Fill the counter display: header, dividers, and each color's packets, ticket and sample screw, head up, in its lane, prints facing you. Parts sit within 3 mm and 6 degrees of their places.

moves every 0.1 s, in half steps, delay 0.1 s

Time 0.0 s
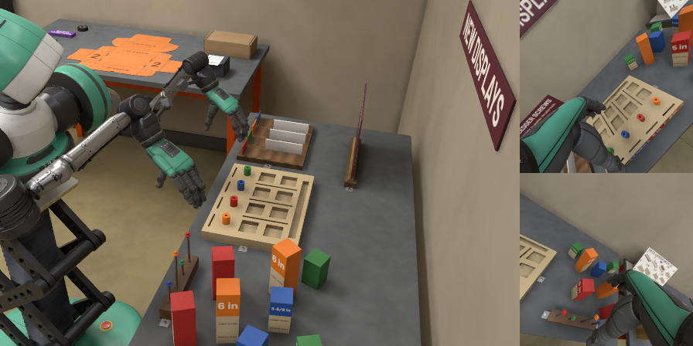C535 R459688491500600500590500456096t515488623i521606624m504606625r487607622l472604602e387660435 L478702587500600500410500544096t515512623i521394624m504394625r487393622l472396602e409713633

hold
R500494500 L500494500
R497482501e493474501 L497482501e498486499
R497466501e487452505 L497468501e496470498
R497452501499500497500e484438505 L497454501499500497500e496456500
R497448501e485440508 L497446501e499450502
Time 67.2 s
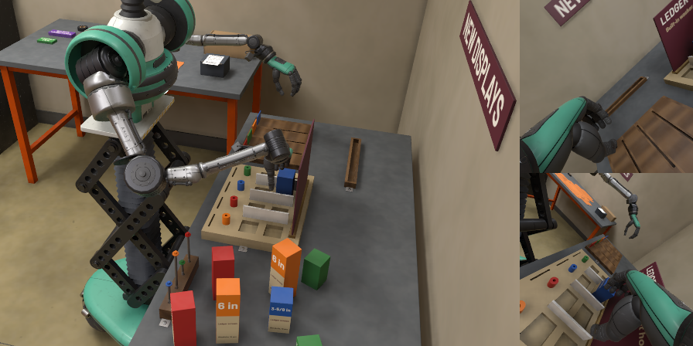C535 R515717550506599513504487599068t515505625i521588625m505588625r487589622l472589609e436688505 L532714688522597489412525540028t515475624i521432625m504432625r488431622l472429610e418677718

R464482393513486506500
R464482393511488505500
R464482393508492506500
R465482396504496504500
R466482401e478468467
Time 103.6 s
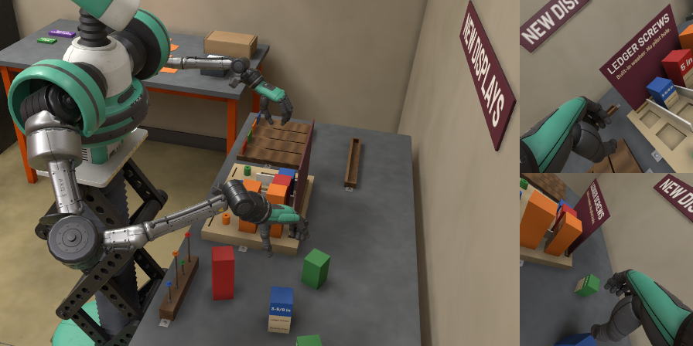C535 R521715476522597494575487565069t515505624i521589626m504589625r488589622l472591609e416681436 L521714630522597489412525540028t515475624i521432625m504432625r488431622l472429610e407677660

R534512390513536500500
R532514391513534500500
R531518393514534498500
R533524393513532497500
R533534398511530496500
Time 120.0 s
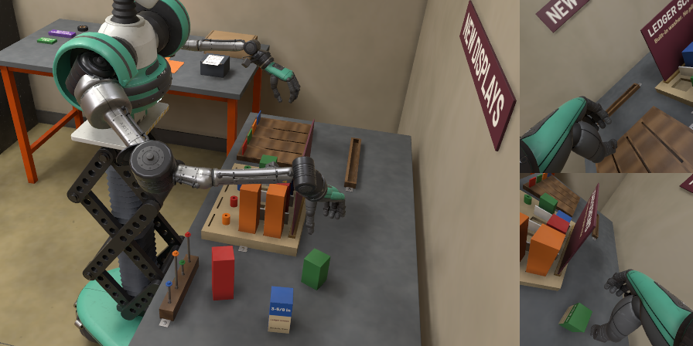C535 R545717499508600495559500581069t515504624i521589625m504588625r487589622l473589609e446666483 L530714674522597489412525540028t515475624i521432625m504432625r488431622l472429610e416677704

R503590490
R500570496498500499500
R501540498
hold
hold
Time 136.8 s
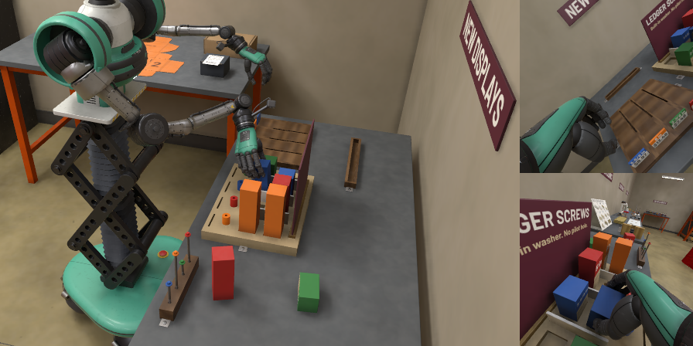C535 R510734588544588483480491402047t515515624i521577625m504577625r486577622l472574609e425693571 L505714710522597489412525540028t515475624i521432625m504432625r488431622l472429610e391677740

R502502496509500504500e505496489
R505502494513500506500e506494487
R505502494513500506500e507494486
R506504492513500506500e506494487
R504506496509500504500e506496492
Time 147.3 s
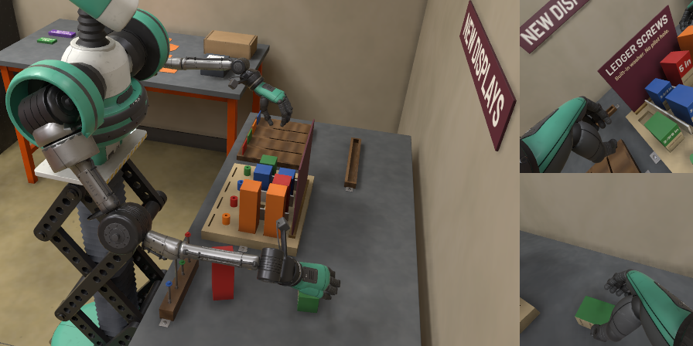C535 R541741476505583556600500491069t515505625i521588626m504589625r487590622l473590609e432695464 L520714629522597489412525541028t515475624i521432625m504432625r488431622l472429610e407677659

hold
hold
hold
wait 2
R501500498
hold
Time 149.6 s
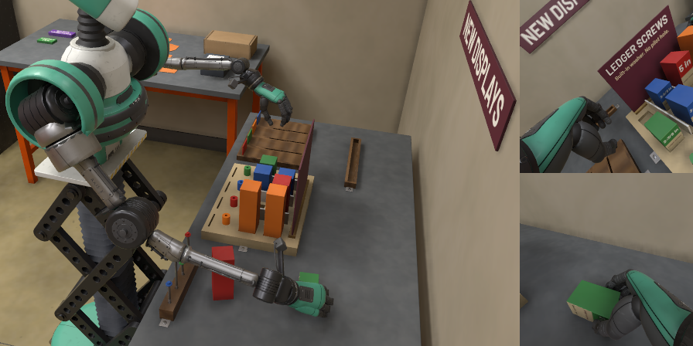C535 R540756475505583556600500491048t516513625i521576626m504576625r487574622l472591609e435693467 L520714629522597489412525540028t515475624i521432625m504432625r488431622l472429610e407677659

R500498500t501524496i500488498m500493499r500498500
R499484502493500501500t500523496l500498501
R493466505487498500500r500497500
R474452516475494501500
R452448530462492504500l500501500
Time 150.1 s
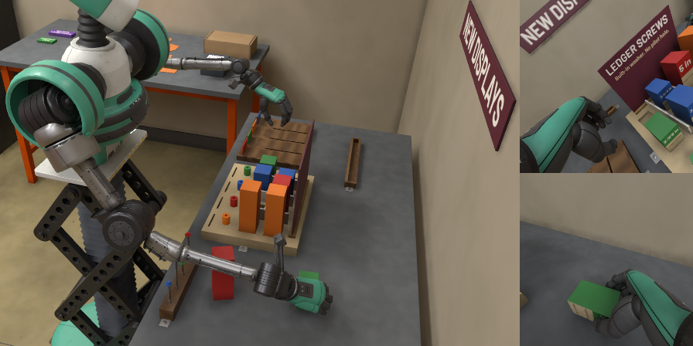C535 R540753475504586551600500491045t515516625i521576626m504576626r487575622l472588610e432695467 L521714629522597489412525541028t515475624i521432625m504432625r488431622l472429610e407677659

R437452542454492502500
R430464548448492501500
R430474550445490502500
R432476551444490501500
R434478552444490501500
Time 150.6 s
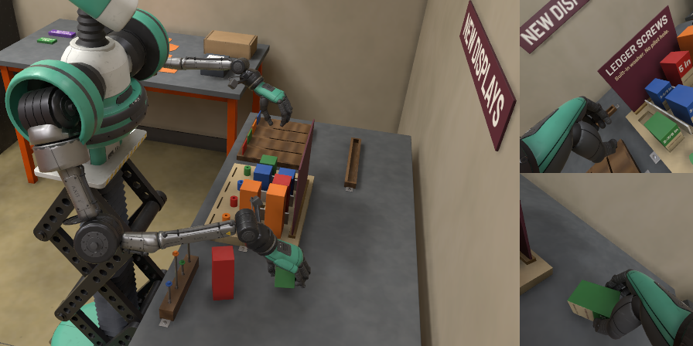C535 R523744485501599511600500498045t515516625i521576626m504576626r487575622l472588610e416703464 L520714629522597489412525541028t515475624i521432625m504432625r488431622l472429610e407677659

R437478551443488498500
R439478552443488498500
R438480554443490498500
R437480556444490497500
R436484558443490494500
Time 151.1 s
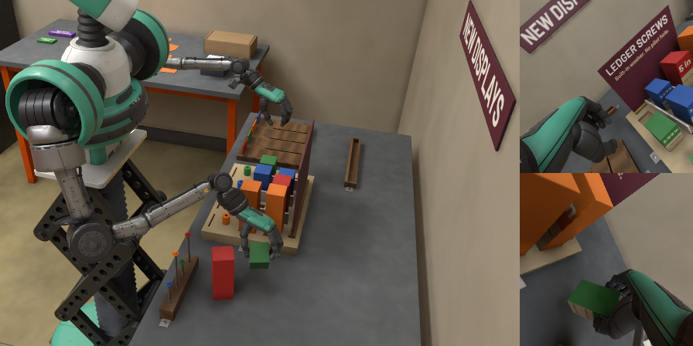C535 R506738497504592460600499508045t515516625i521576626m504576626r487575622l472588610e410706468 L520714629522597489412525541028t515475624i521432625m504432625r488431622l472429610e407677659

R433502558443490494500
R433524558445490495500
R450540542455492496500
R476546522470494497500
R493536505484496496500
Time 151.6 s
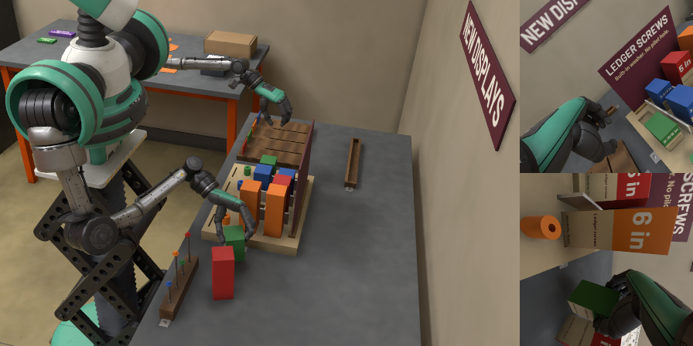C535 R490739510514562423599499517045t516515625i521576626m504575626r487575622l472588610e408708475 L520714629522597489412525541028t515475624i521432625m504432625r488431622l472429610e407677659

hold
hold
R500498500
hold
hold
hold
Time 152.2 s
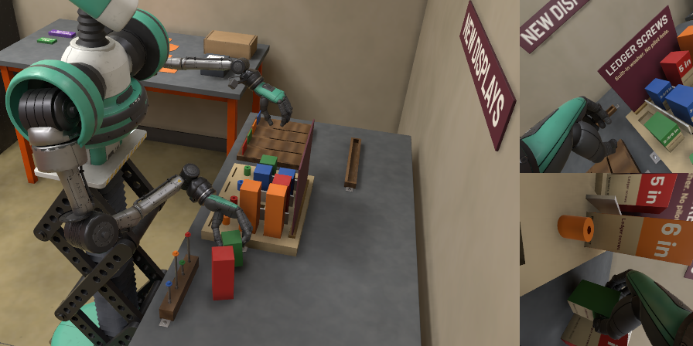C535 R490744510516556419598499519045t516515625i521576626m504575626r487575622l472588610e408709476 L520714629522597489412525540028t515475624i521432625m504432625r488431622l472429610e407677659

R499500502
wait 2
R500498500
Rt499522496i499488498m501493498r501496499
R500500500499502502500
R500504500500502504500
R499508502500500504500
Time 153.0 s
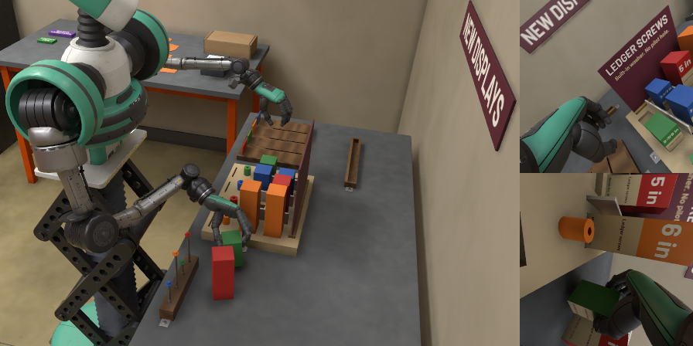C535 R490744510515556418598500518045t516515625i521576626m504575625r488575622l472588610e408709477 L520714629522597489412525541028t515475624i521432625m504432625r488431622l472429610e407677659

R499510502500498504500
R499510502497500505500
R499510502497500505500
R501510503500500504500
R501510503
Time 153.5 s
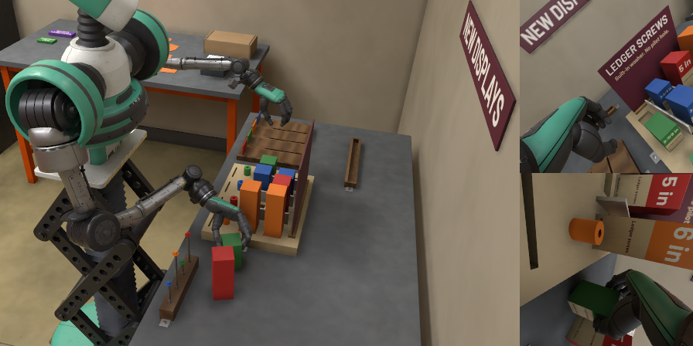C535 R489747511513555418598504518045t516515625i521575626m504575625r488575622l472588610e409709478 L520714629522597489412525541028t515475624i521432625m504432625r488431622l472429610e407677659

R500510500
hold
R500498500
hold
hold
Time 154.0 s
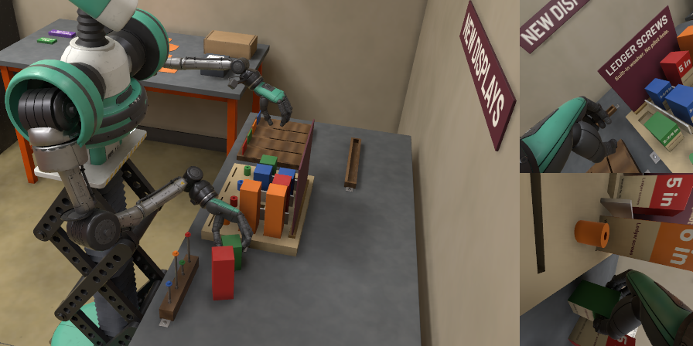C535 R489748511512556418598505518045t515515625i521575626m504575625r488574622l472588610e409709479 L520714629522597489412525541028t515475624i521432625m504432625r488431622l472429610e407677659

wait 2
Rt499523495r500498500
R498500499t499515498i500492499m500496499
R498498499t500503500i500498500m500499500r500499500l500501500
Rt500499500i500501500m500501500r500501500
Rt500499500i500501500m500501500l500501500
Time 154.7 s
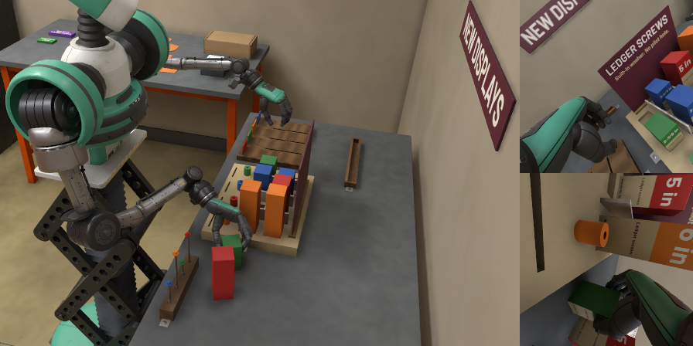C535 R489748511512556418598505518046t515515625i521576626m504576625r488575622l472588609e409709479 L520714629522597489412525541028t515475624i521432625m504432625r488431622l472429610e407677659

Rt499499500i500502500m500502500r500502500l500502499
Rt500498500i500503500m500503500r500503500l500503499
Rt499494500i500508500m500507500r500509500l500507497
Rt500497500i500504500m500505500r500506500l500507498
R500488500t500496500i500505500m500506500r500507500l500507497
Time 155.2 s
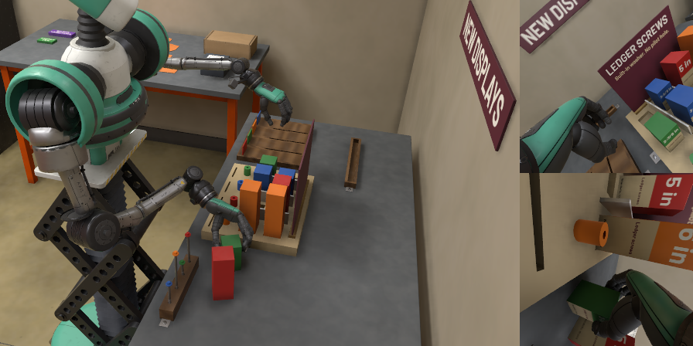C535 R489748511512556418598505518057t515509625i521582626m504581625r488581622l473592608e409709479 L520714629522597489412525541028t515475624i521432625m504432625r488431622l472429610e407677659

R500470500t500496500i500506500m500507500r500507500l499507497
R501446498502494501500l500504498
R499422497506486501500l500501500
R498404495514476503500m500501500l500498501
R497396492520466505500l500497502e495486437
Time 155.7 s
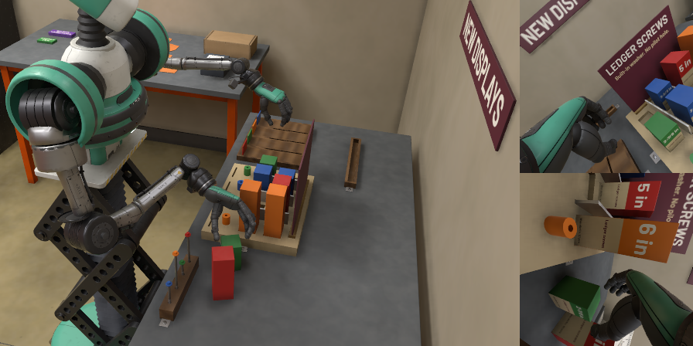C535 R490735511518559421597505525069t515505625i521589626m504589625r488589622l472599605e408708475 L520714629522597489412525540028t515475624i521432625m504432625r488431622l472429610e407677659

R499394488522458509500l500496502e499478430
R499394484523454512500l500497501e501474429
R501396480524452514500l500497501
R503402475523452516500l500497501
R509414460522450518500l500497501
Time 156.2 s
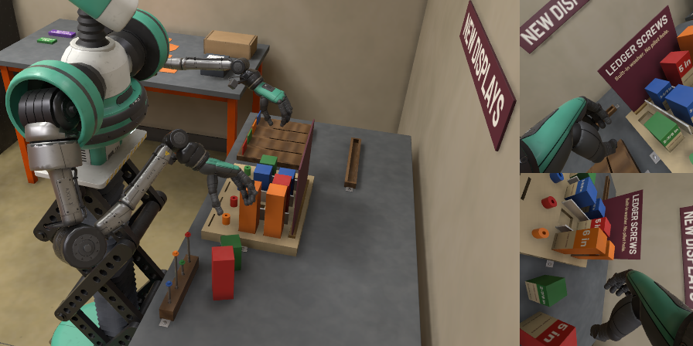C535 R490708508538576447578505563069t515504625i521589626m504589625r488590622l472593608e408703457 L520714629522597489412525541028t515475624i521432625m504432625r488431622l472429610e407677659

R512428444519450520500
R505448427518452522500
R496468413517452524500l501499501
R484486405516452526500e462452441
R475498403514452527500e466460456
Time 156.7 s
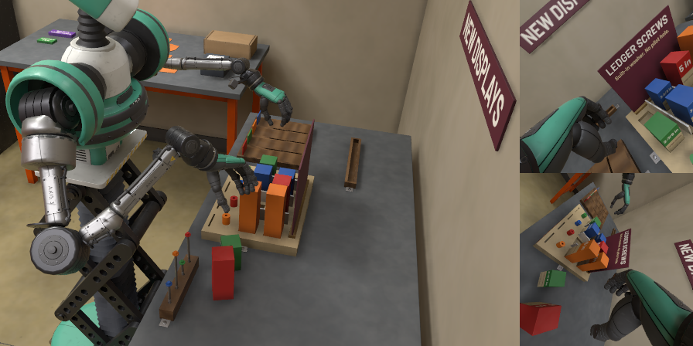C535 R490693492539590479541504591069t515504625i521589626m504589625r488590622l473590609e406689438 L520714629522597489412525541028t515475624i521432625m504432625r488431622l472429610e407677659

R469512404510452529500l500501500e476466468
R466524407507452530500e486472478
R468544415505456527500
R473564429501460525500
R482570451500466522500
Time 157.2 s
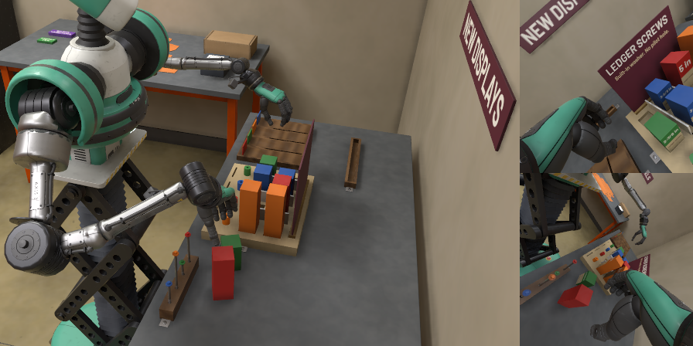C535 R481700469521598499498501600069t515504625i521589626m504589625r488590622l473591609e400681430 L520714629522597489412525541028t515475624i521432625m504432625r488431622l472429610e407677658

R490560475498476517500
R497540492497488510500
R499518497498496504500
hold
hold
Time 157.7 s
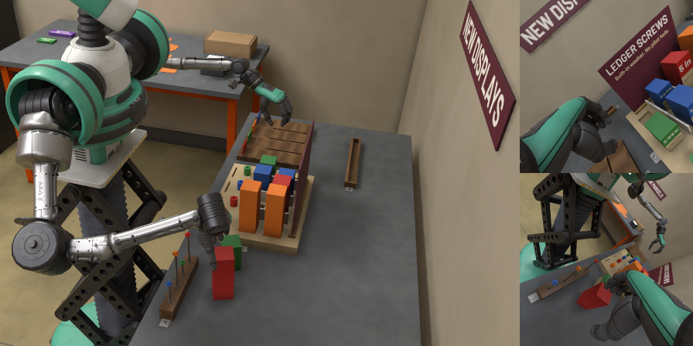C535 R479710464511599501482501598069t515504625i521589626m504589625r488590622l473591609e402681431 L521714629522597489412525540028t515475624i521432625m504432625r488431622l472429610e407677659

hold
B500503500
B500511500
B500522500
B500533500
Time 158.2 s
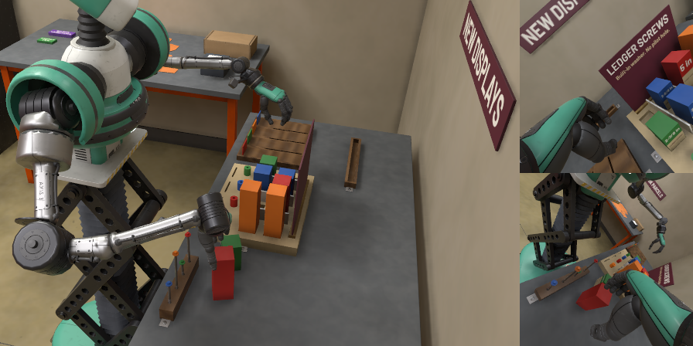C535 R479711466511599502482500598069t515504625i521589626m504589625r488590622l473591609e403681432 L521713631522597490412525541028t515475624i521432625m504432625r488431622l472429610e407677660

B499541500
B499547500
B499549500
B500549500
B500547500
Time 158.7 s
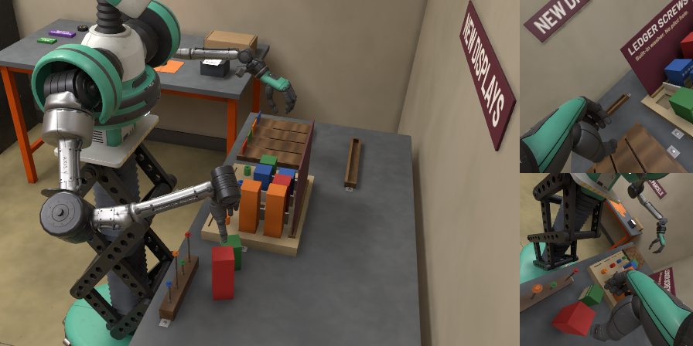C535 R484710490511599501482501598069t515504625i521589626m504589625r488590622l473591609e407681454 L526714655522597489412525540028t515475624i521432625m504432625r488431622l472429610e412677682

B500542499
R500500500 B499534499
B499525500
B500514501
hold
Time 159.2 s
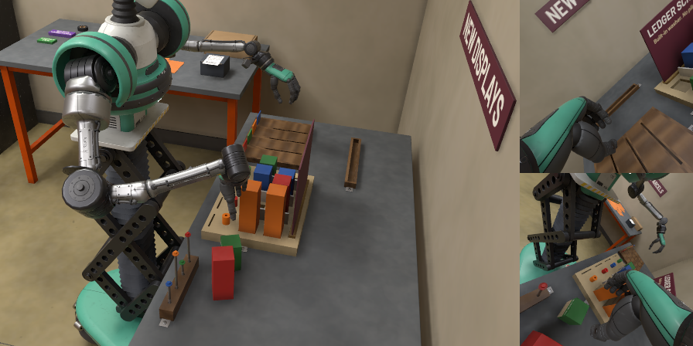C535 R488710509511599501482501598069t515504625i521589626m504589625r488590622l473591609e411681474 L530714674522597489412525540028t515475624i521432625m504432625r488431622l472429610e416677702

hold
hold
hold
hold
R500526509
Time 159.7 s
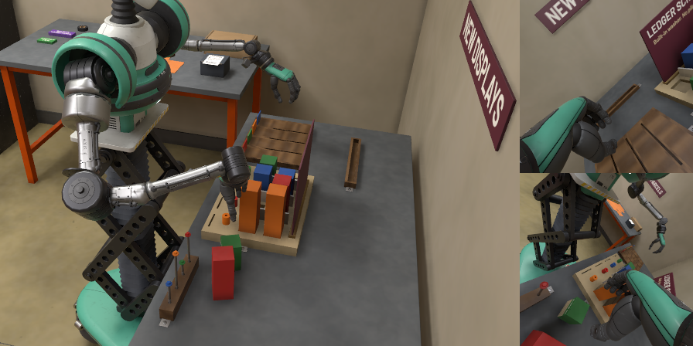C535 R488711508511599501482501598069t515504625i521589626m504589625r488590622l473591609e412681475 L530713673522597489412525541028t515475624i521432625m504432625r488431622l472429610e416677703

R501558507
R502584505
R502594505
R501584507
R500560504500500500500
